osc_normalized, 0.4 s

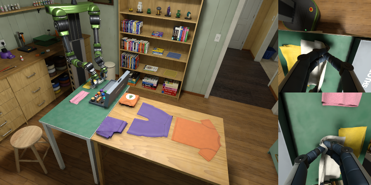R 538 -220 841, -11 -4 -99, -91 -39 12, 0, tips 0 -6 146, 12 6 147, -12 4 147. L 500 -57 846, -11 -4 -99, 94 31 -12, 0, tips 0 5 146, 12 -4 147, -12 -4 147. Base. Camera 1856 -1167 1895, -48 66 -58, 78 62 6

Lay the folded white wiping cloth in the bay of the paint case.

[0.027, 0.012, -0.061, 0.015, -0.046, 0.001, 1.00, 0.000, 0.000, 0.000, 0.000, 0.000, 0.000, 0.000, 0.000, 0.000, 0.034, 0.008, -0.075, 0.013, -0.057, 0.000, 1.00, 0.000, 0.000, 0.000, 0.000, 0.000, 0.000, 0.000, 0.000, 0.000, 0.000, 0.000, 0.000]
